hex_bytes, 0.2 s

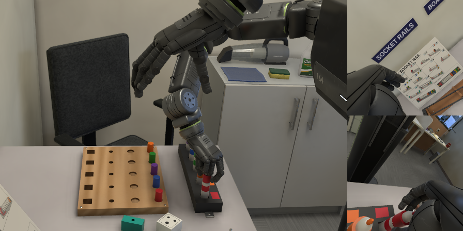R 134 622 946, 0 100 0, 81 0 -58, 28, tips 12 19 104, 20 59 105, 5 59 105, -8 35 55, -18 32 49. L 17 233 579, 0 100 0, 99 0 13, 81, tips 13 10 103, 18 -89 104, 3 -90 105, -11 -90 102, -24 -88 86. Base. Camera 720, 3 43 90, 100 -7 0

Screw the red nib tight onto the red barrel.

7F68037FF7F57F92C8A9D8008008008008008008008008008007F28078008008007F57F7806800800800000800800800800800800800800800800800800800800800800800800
